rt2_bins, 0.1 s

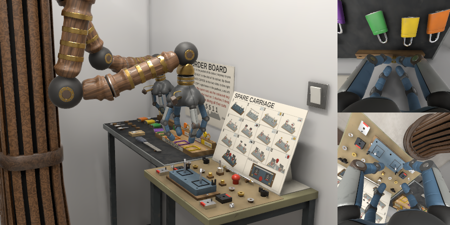R 374 -303 185, 0 0 -100, 10 100 0, 78, tips 0 -49 179, 49 0 179, 0 48 179, -48 0 179. L 719 488 74, 20 -1 -98, -69 71 -15, 24, tips 0 22 179, 22 0 179, 0 -22 179, -22 0 179. Base. Camera -354 -1538 598, 46 86 -23, 88 -47 0

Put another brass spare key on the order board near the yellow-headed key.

0 128 128 128 128 128 128 153 128 128 128 128 128 128 128 128 128 128 128 128 128 128 123 128 128 128 225 128 128 128 128 128 128 128 128 128 128 128 128 128 128 128
